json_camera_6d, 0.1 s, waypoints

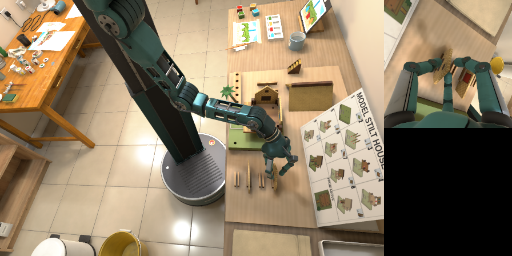R 314 167 860, 13 88 47, -97 2 23, 30, tips 0 -23 152, 20 12 152, -20 12 152. Base. Camera 975, -20 -51 -83
{"arm": {"position": [0.314, 0.167, 0.860], "rotation": [-0.193, 0.483, -0.854, -0.972, 0.023, 0.232], "gripper": 0.030, "thumb": [0.000, -0.023, 0.152], "index": [0.020, 0.012, 0.152], "middle": [-0.020, 0.012, 0.152]}, "base": [0.000, 0.000, 0.000]}

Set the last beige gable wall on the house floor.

{"arm": {"position": [0.315, 0.166, 0.862], "rotation": [-0.192, 0.483, -0.854, -0.973, 0.022, 0.231], "gripper": 0.030, "thumb": [0.000, -0.024, 0.152], "index": [0.020, 0.012, 0.152], "middle": [-0.019, 0.011, 0.152]}, "base": [0.000, 0.000, -0.001]}
